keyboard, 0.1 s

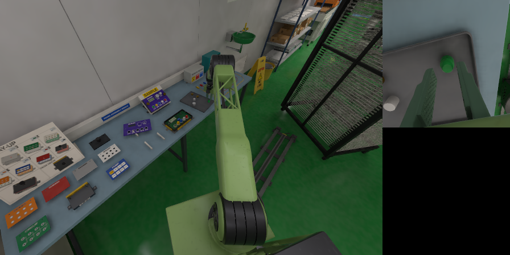R 171 896 1147, 0 100 0, 82 0 -57, 31. Base. Camera 934, 0 75 66, 100 0 0

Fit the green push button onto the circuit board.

> f5
